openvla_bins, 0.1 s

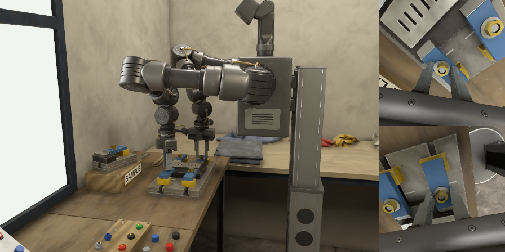R 54 128 1556, 1 98 21, 96 5 -27, 30. L -88 161 1409, 0 98 21, 34 20 -92, 30. Base. Camera 542, -1 -98 -21

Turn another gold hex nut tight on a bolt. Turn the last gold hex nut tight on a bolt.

128 128 128 128 126 128 0 128 128 128 128 126 128 0 128 128 128
